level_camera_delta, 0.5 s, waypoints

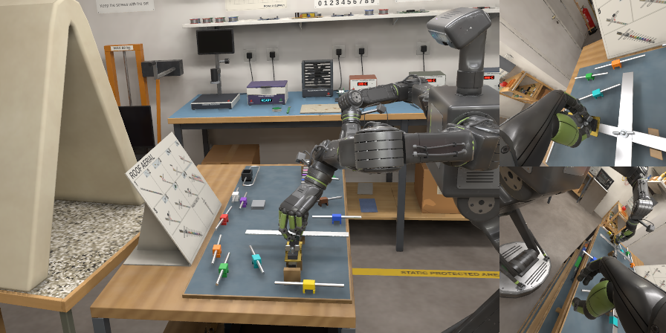R 324 558 1658, 1 100 -1, -14 0 -99, 32, tips 15 23 124, 24 71 125, 7 71 126, -10 40 66, -21 39 59. L 84 593 1226, 0 100 0, 86 0 51, 10, tips 16 -35 124, 23 -59 125, 6 -60 124, -10 -40 66, -21 -39 59. Base. Camera 683, -2 31 95, 100 5 0

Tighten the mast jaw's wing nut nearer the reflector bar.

R500500500500500500501t500500500i500500500m500500500r500500500l500500500 L496500498500593500503t500502500i500499500m500499501r500499501l501500501 B500500500
